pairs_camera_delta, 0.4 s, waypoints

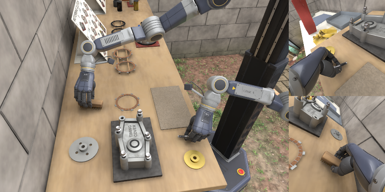R -244 27 971, -2 82 57, -9 56 -82, 30, tips 15 22 125, 21 68 126, 4 67 126, -12 68 122, -28 64 109. L 171 163 859, -35 65 67, 13 -68 72, 0, tips 16 -34 124, 16 -54 125, 6 -43 72, -10 -40 64, -21 -39 57. Base. Camera 718, 1 -73 -68

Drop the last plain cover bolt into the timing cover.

R: position x=+0 y=-9 z=-8 rotation rx=+0.0 ry=+4.5 rz=+3.9 grip=-17 thumb thumb_x=+1 thumb_y=+12 thumb_z=-2 index index_x=+0 index_y=-5 index_z=-1 middle middle_x=+0 middle_y=-3 middle_z=-1 ring ring_x=+0 ring_y=-3 ring_z=-1 little little_x=+0 little_y=-1 little_z=+1 | L: position x=+0 y=-13 z=-20 rotation rx=-1.0 ry=+1.5 rz=+1.1 grip=+1 thumb thumb_x=+0 thumb_y=-8 thumb_z=-2 index index_x=+1 index_y=+7 index_z=-2 middle middle_x=+0 middle_y=+0 middle_z=-5 ring ring_x=+0 ring_y=+0 ring_z=-4 little little_x=+1 little_y=-1 little_z=-3 | base forward=+0 left=+0 turn_left=+0.0
